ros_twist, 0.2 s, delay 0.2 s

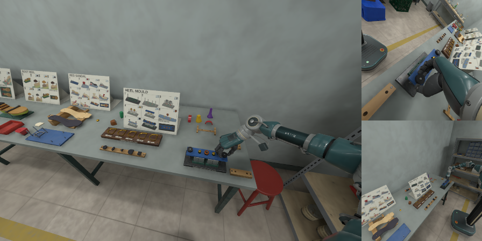R 484 -269 103, 0 -1 -100, 0 100 -1, 29, tips 15 25 124, 24 68 125, 6 69 126, -10 42 56, -22 42 51. Base. Camera 137 -12 662, 75 -5 -66, -7 -100 0

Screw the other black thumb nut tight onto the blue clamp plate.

twist: {linear: {x: 0.002, y: 0.004, z: 0.001}, angular: {x: 0.01, y: 0.03, z: 2.08}}
gripper: {position: 0.033}
thumb: {thumb_x: 0.000, thumb_y: 0.000, thumb_z: 0.000}
index: {index_x: 0.000, index_y: 0.000, index_z: 0.000}
middle: {middle_x: 0.000, middle_y: 0.000, middle_z: 0.000}
ring: {ring_x: 0.002, ring_y: -0.013, ring_z: 0.013}
little: {little_x: -0.003, little_y: -0.001, little_z: 0.017}
cmd_vel: {linear: {x: 0.000, y: 0.000}, angular: {z: 0.00}}
